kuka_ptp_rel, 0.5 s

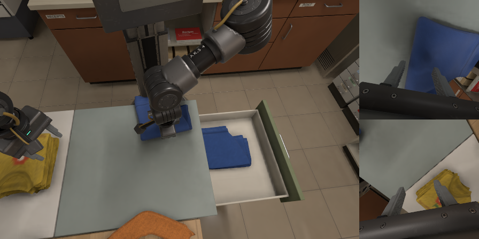R joints 120 59 -128 119 -73 8 -80, 429 -417 1022, -1 0 -100, 71 -70 0, 64. L joints 90 -16 -115 73 -67 18 84, 434 -79 893, -19 2 -98, -98 11 19, 59. Torso joints 795. Base. Camera 719 -149 1523, -42 19 -89, 36 93 3

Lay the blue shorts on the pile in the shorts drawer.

R: PTP_REL {A1 -0.03, A2 -0.06, A3 0.00, A4 -0.06, A5 0.02, A6 0.02, A7 -0.01}
L: PTP_REL {A1 -1.10, A2 -0.34, A3 -0.77, A4 -1.24, A5 0.48, A6 -0.36, A7 -0.71}
